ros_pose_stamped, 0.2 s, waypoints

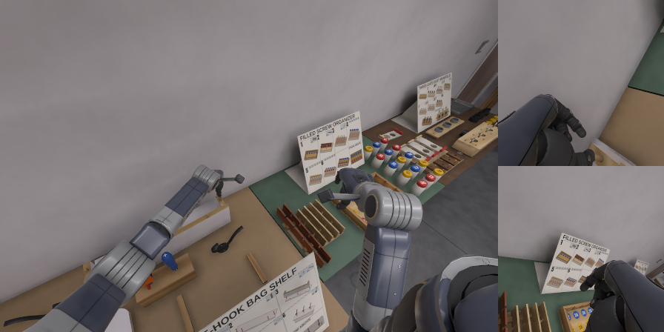R 426 -343 1218, 25 -9 -96, 91 -33 27, 42, tips 15 8 125, 15 86 126, 6 44 74, -10 40 66, -21 39 59. L 660 -6 1022, 1 0 -100, -99 16 -1, 9, tips 15 -30 125, 15 -64 125, 7 -43 74, -10 -40 66, -21 -39 60. Base. Camera 113 -17 1706, 69 -14 -71, -20 -98 0
right_pose: {position: {x: 0.4262, y: -0.3434, z: 1.2184}, orientation: {x: 0.812, y: 0.569, z: 0.078, w: 0.109}}
right_gripper: {position: 0.0416}
right_thumb: {thumb_x: 0.0149, thumb_y: 0.0080, thumb_z: 0.1246}
right_index: {index_x: 0.0151, index_y: 0.0856, index_z: 0.1258}
right_middle: {middle_x: 0.0060, middle_y: 0.0435, middle_z: 0.0743}
right_ring: {ring_x: -0.0096, ring_y: 0.0400, ring_z: 0.0664}
right_little: {little_x: -0.0213, little_y: 0.0391, little_z: 0.0591}
left_pose: {position: {x: 0.6603, y: -0.0062, z: 1.0220}, orientation: {x: -0.646, y: 0.763, z: -0.003, w: 0.003}}
left_gripper: {position: 0.0088}
left_thumb: {thumb_x: 0.0150, thumb_y: -0.0297, thumb_z: 0.1248}
left_index: {index_x: 0.0151, index_y: -0.0636, index_z: 0.1254}
left_middle: {middle_x: 0.0065, middle_y: -0.0433, middle_z: 0.0745}
left_ring: {ring_x: -0.0099, ring_y: -0.0403, ring_z: 0.0661}
left_little: {little_x: -0.0214, little_y: -0.0391, little_z: 0.0598}
base: {forward: 0.0000, left: 0.0000, turn_left: 0.000}

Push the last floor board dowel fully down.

right_pose: {position: {x: 0.4263, y: -0.3437, z: 1.2183}, orientation: {x: 0.812, y: 0.569, z: 0.078, w: 0.109}}
right_gripper: {position: 0.0415}
right_thumb: {thumb_x: 0.0150, thumb_y: 0.0086, thumb_z: 0.1245}
right_index: {index_x: 0.0151, index_y: 0.0857, index_z: 0.1258}
right_middle: {middle_x: 0.0060, middle_y: 0.0435, middle_z: 0.0736}
right_ring: {ring_x: -0.0098, ring_y: 0.0399, ring_z: 0.0659}
right_little: {little_x: -0.0214, little_y: 0.0391, little_z: 0.0597}
left_pose: {position: {x: 0.6596, y: -0.0055, z: 1.0113}, orientation: {x: -0.646, y: 0.763, z: -0.001, w: 0.002}}
left_gripper: {position: 0.0091}
left_thumb: {thumb_x: 0.0151, thumb_y: -0.0297, thumb_z: 0.1248}
left_index: {index_x: 0.0148, index_y: -0.0640, index_z: 0.1254}
left_middle: {middle_x: 0.0065, middle_y: -0.0432, middle_z: 0.0745}
left_little: {little_x: -0.0211, little_y: -0.0391, little_z: 0.0599}
base: {forward: -0.0001, left: 0.0000, turn_left: 0.000}
